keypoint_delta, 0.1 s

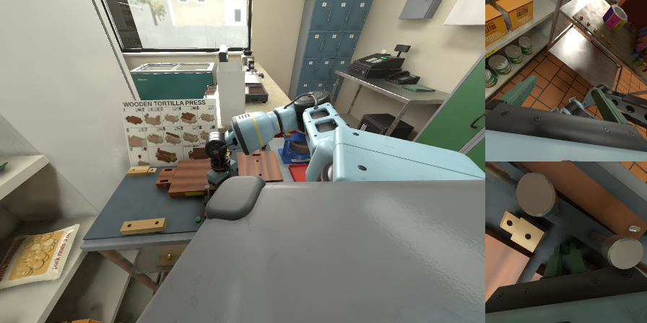R -58 500 410, 13 99 -11, -65 0 -76, 17. L -162 630 -242, -20 67 71, 88 -20 43, 110. Base. Head -66 40. Camera 1347, 0 64 77, 100 0 0

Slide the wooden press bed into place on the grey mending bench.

R500505499488500489510500514 L500500500 B500500500
